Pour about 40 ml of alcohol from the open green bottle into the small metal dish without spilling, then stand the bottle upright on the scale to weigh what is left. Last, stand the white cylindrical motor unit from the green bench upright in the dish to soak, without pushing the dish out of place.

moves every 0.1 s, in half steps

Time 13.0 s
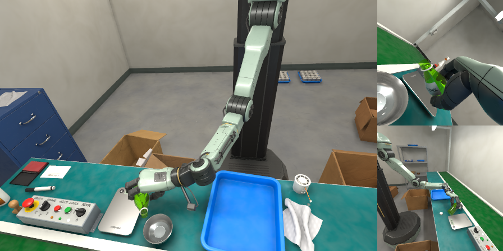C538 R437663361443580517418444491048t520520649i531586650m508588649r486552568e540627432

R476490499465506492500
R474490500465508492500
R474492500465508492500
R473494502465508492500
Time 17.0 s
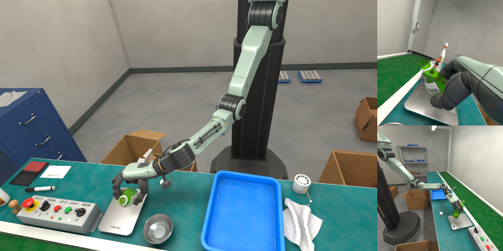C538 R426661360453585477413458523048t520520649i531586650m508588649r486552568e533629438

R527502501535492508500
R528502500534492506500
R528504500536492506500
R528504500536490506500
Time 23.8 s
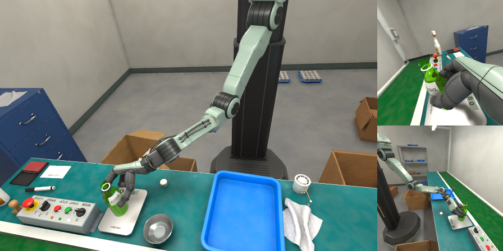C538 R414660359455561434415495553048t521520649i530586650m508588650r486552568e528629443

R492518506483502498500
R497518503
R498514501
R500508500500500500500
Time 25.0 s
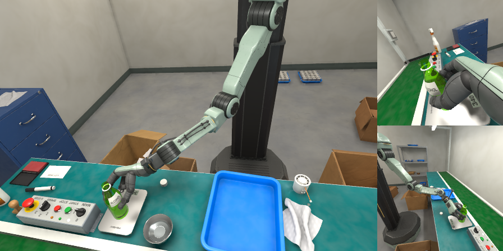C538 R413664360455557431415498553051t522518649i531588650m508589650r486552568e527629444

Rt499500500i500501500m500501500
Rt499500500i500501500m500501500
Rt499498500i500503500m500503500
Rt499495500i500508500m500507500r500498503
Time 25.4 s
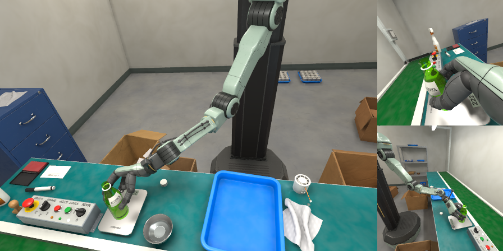C538 R413664360456558431415498553056t521516649i531590650m508592650r486552568e527629444

Rt499492499i500512499m500511499r500497507
Rt499492499i500512500m500510500r500497508
Rt499496500i500507500r500498508
hold
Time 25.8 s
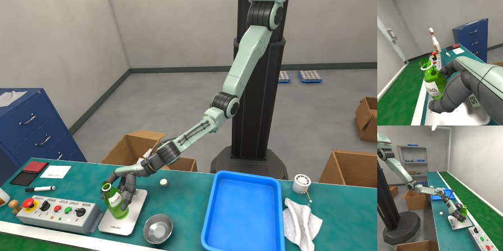C538 R413664359456558431415498553075t520508649i531603650m508603650r486548577e527629444

R503496503i500501500m500501500r500500503
R508492509t500497500i500504500m500504500r500500502
R518484522t500494500i500507500m500507500
R532476536
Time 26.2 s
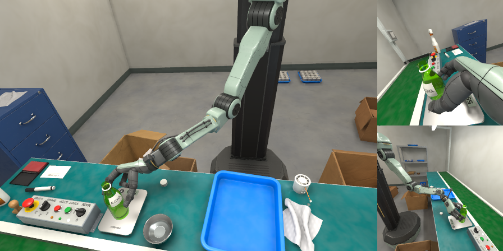C538 R416662363455558432415498553084t520505649i531608650m508608650r486548580e530632447

R547474544
R565478547
R578486544498498501500
R590494537
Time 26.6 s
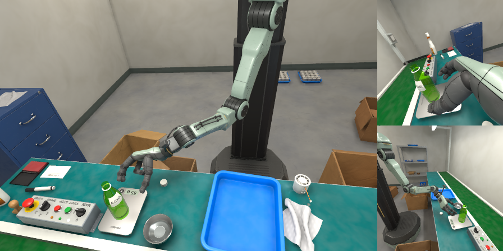C538 R431657373456557431415498553088t519503649i531610650m508610650r486548580e542643457

R597500529501496502500
R599504522501494502500
R602506517500494500500
R603506511500494500500
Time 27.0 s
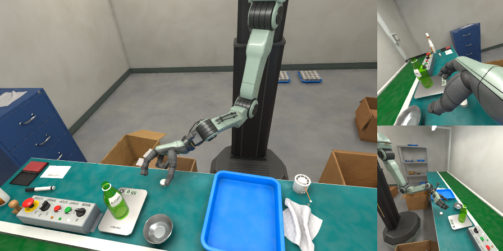C538 R454658378458558430413497550088t519503649i531610650m508610650r486548580e557651468

R603508508500492500500
R603508506500492500500
R602508504500492500500
R602506501500490500500
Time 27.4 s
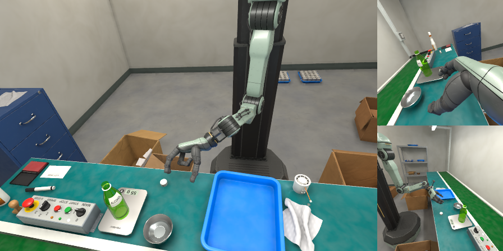C538 R477659380461558428411497545088t519503649i531610650m508610650r486548580e568655479

R604506500500490500500
R604504500502490499500
R604504500502488499500
R604504500500486500500
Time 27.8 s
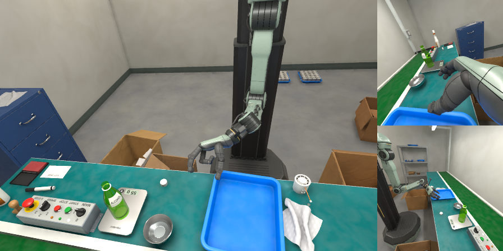C538 R500660380467558426408496538088t519503649i531610650m508610650r486548580e575656489

R601502500500486500500
R601500500500486497500
R604500500500486497500
R604500500502486499500
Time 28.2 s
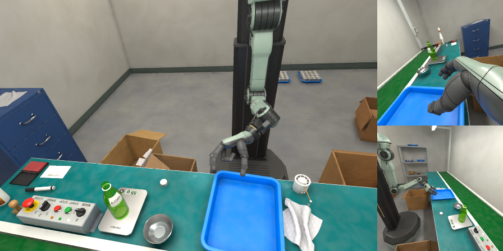C538 R523660380474559423405496530088t519503649i531610650m508610650r486548580e577656499

R602500498502484499500
R602500501500482497500
R603498503500482497500
R602498501500482497500
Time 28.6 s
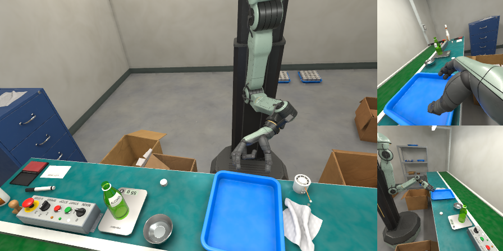C538 R546659381483559421402497519088t519503649i531610650m508610650r486548580e575655504

R602498501500482497500
R602500504500482497500
R602500507502480499500
R602500507503478497500
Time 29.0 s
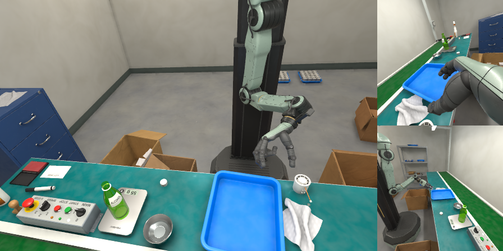C538 R569659382494560420400498506088t519503649i531610650m508610650r486548580e572655505

R599502507502478496500
R586508504502478496500
R567512502503482497500
R543514498502488499500
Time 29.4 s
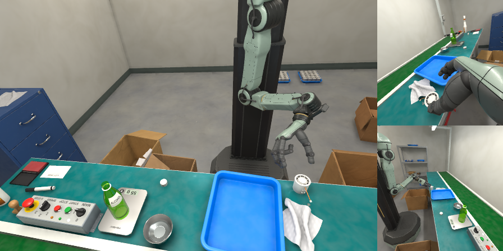C538 R586661383505561421400499493088t519503649i531610650m508610650r486548580e570655503

R523514497
hold
R502502499
hold
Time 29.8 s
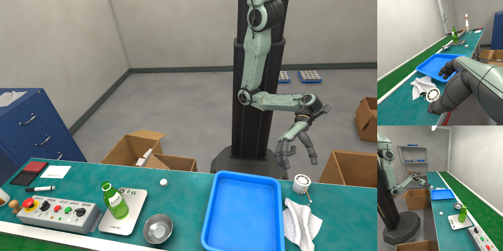C538 R588663383507561421400499491088t519503649i531610650m508610650r486548580e570655503

hold
R499506493
R500512484i500498500m500498500
R501524473t500504500i500495500m500495500
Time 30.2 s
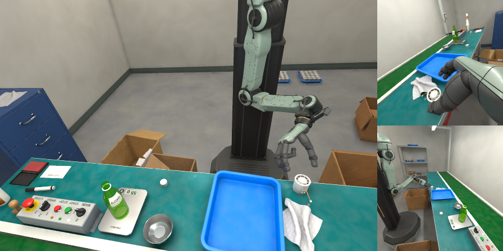C538 R588665380507561421400499491087t519503649i531609650m508609650r486548580e570655502

R505536465t500507500i500491500m500492500
R503544466t500510500i500495500m500495500
R501548473t500509500i500495500m500495500
R500536484t500509500i500494500m500493500
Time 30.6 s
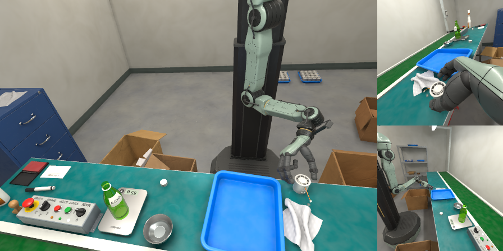C538 R589674374507561421400499491069t520513649i531601650m508602650r486548580e573656498

R501522494t500509500i500490500m500490500
R500510500t500509500i500489500m500489500
Rt500509500i500489500m500489500
R500500500t500509500i500489500m500489500
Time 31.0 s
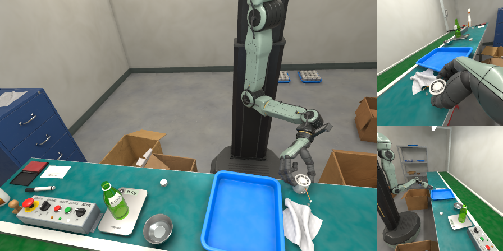C538 R589676373507561421400499491048t520522649i531590650m508589650r486548580e573656498

Rt500500499i500499500m500499500
Rt500507498i499497499m500498498r500501498
Rt501515497i499495499m500496498r500500496
Rt501518497i499493499m500494498
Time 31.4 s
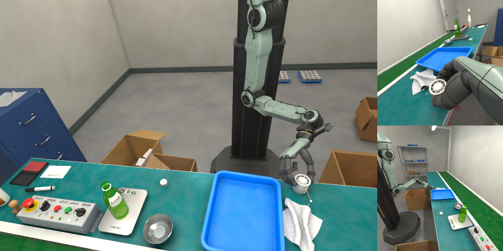C538 R589676373507561421400500491047t519523648i531589650m508588650r486548577e573656498

Rt502518497i499490498m500491498r500500496
R500498500i499489498m500490498r500500497
R499488498r500500497
R496476495r500501497
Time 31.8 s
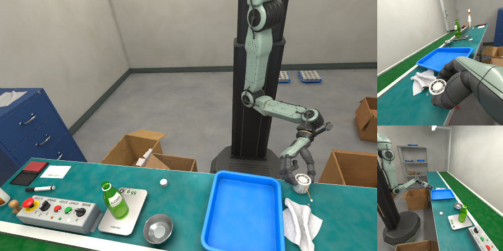C538 R588675373507561421400500491046t520523648i531589650m508587650r486548573e573656498

R485458489500504500500
R472442479500508500500t501518497r500501497
R454438466500512500500
R434442458500516500500r500501497
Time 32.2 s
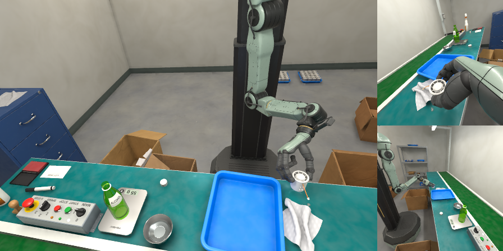C538 R580662367502561421400500498046t520523649i531588650m508587650r486550570e576656492

R422450458500518500500
R414460462500518500500
R408472464498516501500r500502499
R402482466498516501500
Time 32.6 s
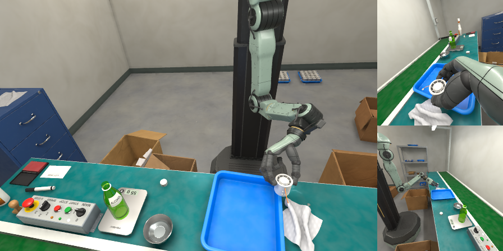C538 R560655359492561421400500510046t520523649i531588650m508587650r486551568e579655482

R401488471500516500500
R400492473501516502500
R399496475500514503500
R398500477498512501500
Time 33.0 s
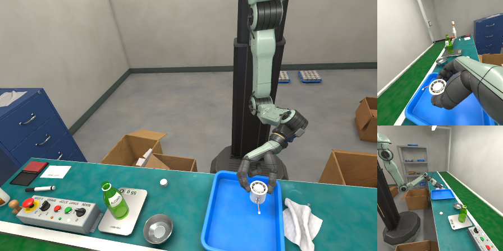C538 R540653353485562423402500519046t520523649i531588650m508587650r486552567e577654474

R397502479498512501500
R398504480500512500500
R399506482501512502500
R398508483501510502500
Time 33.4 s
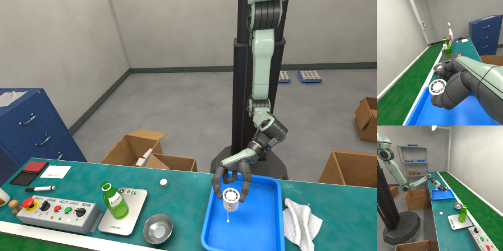C538 R514654348478562425404500528046t520523649i531588650m508587650r486552567e572652466

R396510484500510500500
R396510484500510500500
R396510484498510501500
R398510486498508501500
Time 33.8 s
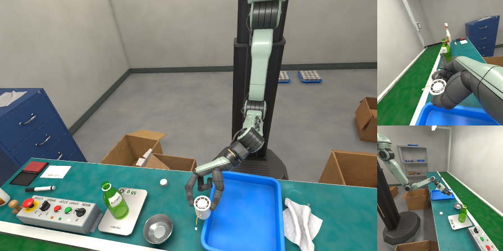C538 R493656345474562426406500534046t520523649i531588650m508587650r486552567e565649457

R398512486500508500500
R398512486501508502500
R398514486501508502500
R402514488500508500500
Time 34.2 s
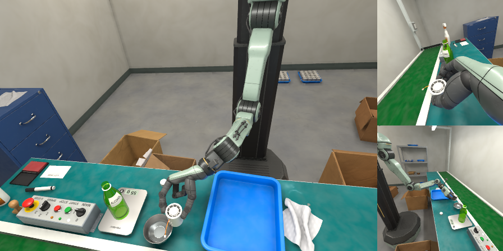C538 R467659341469562428408499539046t520523649i531588650m508587650r486552567e555643449

R411516490500506500500
R428518492500504500500
R454518494
R479518497
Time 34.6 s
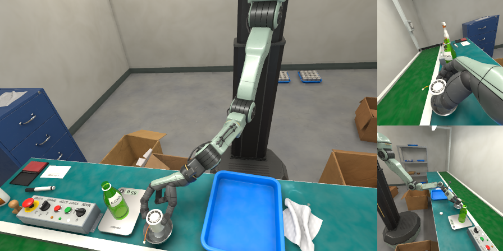C538 R453663340468562429409500541046t520523649i531588650m508587650r486552567e546638443

R494514499
R500504500
R500500500500502500500
hold
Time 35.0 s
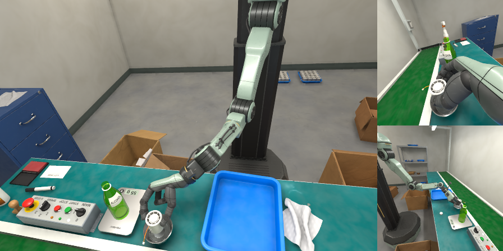C538 R453664339467562429409500542046t520523649i531588650m508587650r486552567e546637443

hold
R502504499
R502510499
R501522502
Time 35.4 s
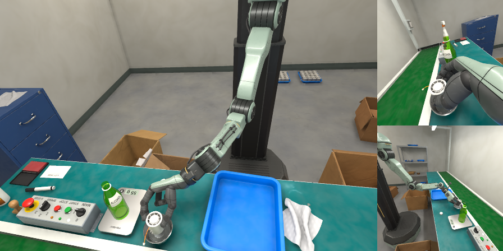C538 R453665339467562429409500542046t520523649i531588650m508587650r486552567e546637442

R501530502500500497500
R500528500
R500522500
R501520502
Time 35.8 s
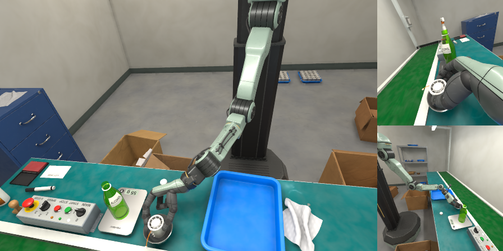C538 R453672339468563429409501542046t520523649i531588650m508587650r486552567e546637443

R501518502t502518497
R500514500
R500510500
R500506500
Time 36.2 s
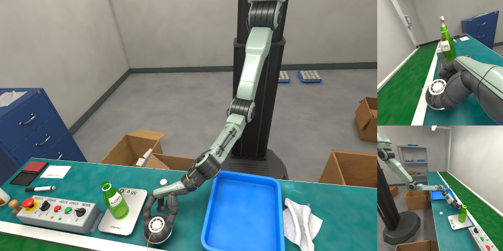C538 R453675339468563429409501542046t520523649i531588650m508587650r486552567e546637443

hold
hold
Rt501509499i500495499m500496499
Rt499500500i500499500m500499500
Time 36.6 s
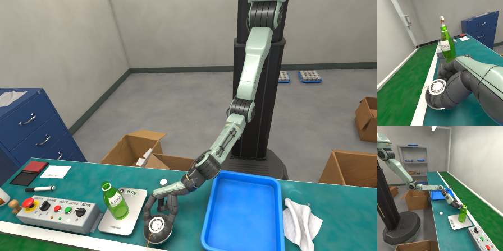C538 R453675339468563429409501542046t520522649i531588650m508587650r486552567e546637442

Rt500499500i500501500m500501500
hold
Rt500500499i500502500m500501500
Rm500502500
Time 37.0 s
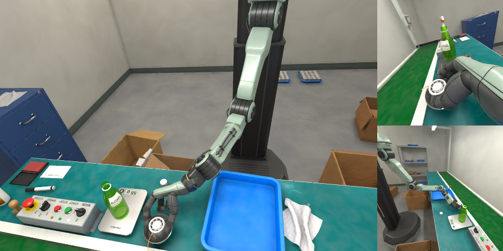C538 R453675339468563429409501542050t520520648i531590650m508589650r486552567e546637443

Rt500497500i500504500m500504500
Ri500503500
Ri500502500r500499501
Rt500500501m500502500
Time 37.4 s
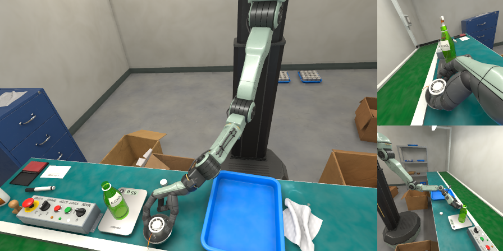C538 R453675339468563429409501542056t520518649i531593650m508592650r486552568e546637443

R500496500t500498500i500503500m500505500r500498504
R500488500m500506500r500498507
R501474502m500504500r500498508
R502458506t500496500i500505500m500504500r500499506
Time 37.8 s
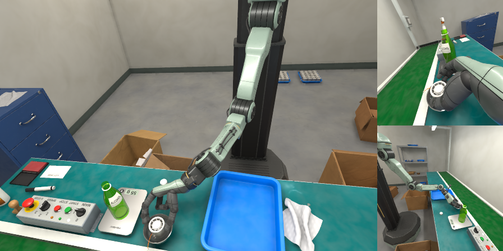C538 R453671340468563429409501542062t520516649i531596650m508597650r486549576e546638443

R506442513t500493500i500508500m500506500r500499505
R511428522t499490500i500510500m500509500
R515424534t500489500i499511500m500511500
R520428543t500492500
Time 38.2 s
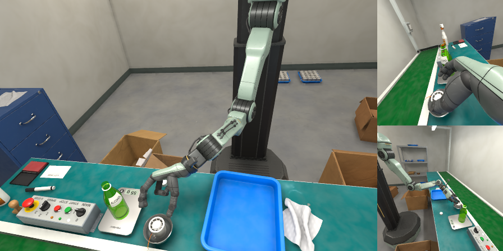C538 R456655346468563429409501542084t520505649i531608650m508608650r486548579e548640446

R523440546t500495500
R520452543i500501500
R514468533
R509482521
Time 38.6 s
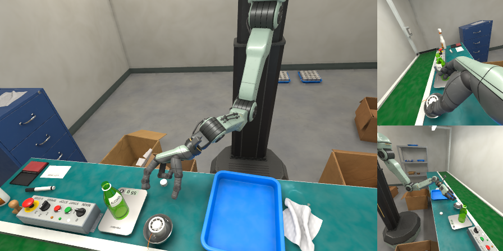C538 R460645355468563429409501542090t519501649i530610650m508611650r486548579e550644452

R506492511
hold
R500500500
hold
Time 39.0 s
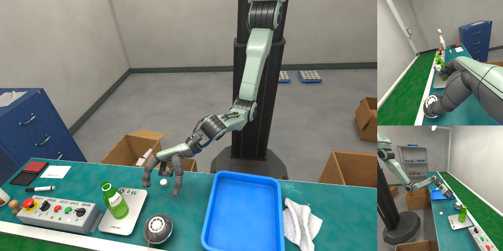C538 R460645355468563429409501542090t519501649i530610650m508611650r486548579e551644453

hold
hold
hold
hold
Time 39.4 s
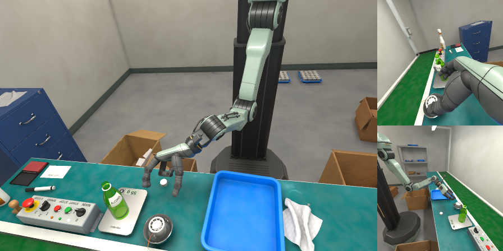C538 R460645355468563429409501542090t519501649i530610650m508611650r486548579e551644453

hold
hold
hold
hold
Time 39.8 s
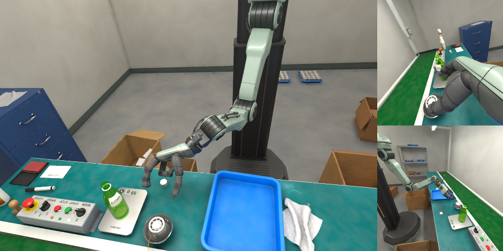C538 R460645355468563429409501542090t519501649i530610650m508611650r486548579e551644453

hold
hold
hold
hold
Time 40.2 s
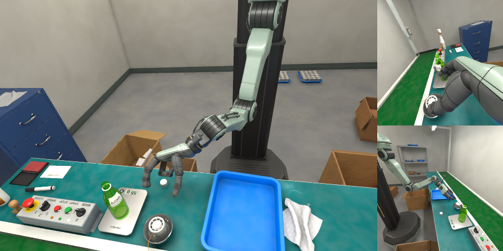C538 R460645355468563429409501542090t519501649i530610650m508611650r486548579e551644453

done
